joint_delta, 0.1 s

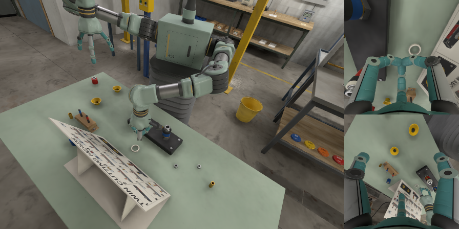R joints 122 69 -89 121 -119 142 91, 345 -350 310, 0 0 -100, 0 100 0, 142, tips 0 -82 147, 71 41 147, -71 41 147. L joints 95 3 -109 74 -105 87 63, 536 -35 68, 0 -1 -100, 94 34 0, 0, tips 0 8 133, 5 -3 134, -7 -4 133. Torso joints 353. Base. Camera 955 161 685, -70 -11 -71, -29 95 13

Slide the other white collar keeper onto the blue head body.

R500500500500500500499500 L457463500384493500613500t500497498i495503496m503502498 B500500500
